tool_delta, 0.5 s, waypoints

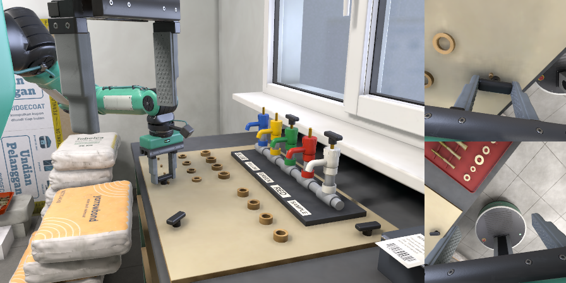R -74 59 327, 0 100 0, -41 0 -91, 110. L -140 369 927, -1 100 0, -73 -1 -68, 49. Base. Camera 403, 0 28 96, 100 2 0

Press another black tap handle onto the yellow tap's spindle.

R500500500499500500500 L507484439500500484490 B500500500
